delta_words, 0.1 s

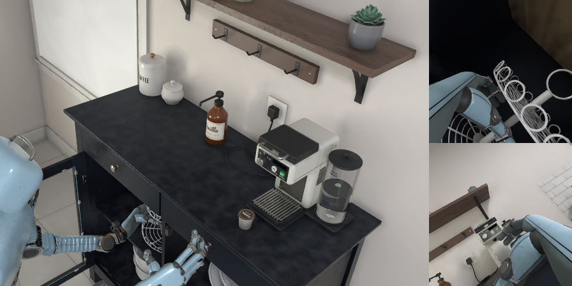R -38 933 891, -8 8 99, 90 -43 11, 108, tips 16 23 126, 25 155 127, 7 155 127, -11 156 122, -28 156 103. L -118 1386 1483, 100 0 -7, -7 0 -100, 80, tips 16 -41 127, 25 -137 128, 6 -137 127, -11 -138 122, -28 -141 106. Camera 1498, 4 57 82, 100 -7 0

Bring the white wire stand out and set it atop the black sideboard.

R right 0 L right 3 away 2 close 1t500500500i500499500m500500500r500500500l500499499
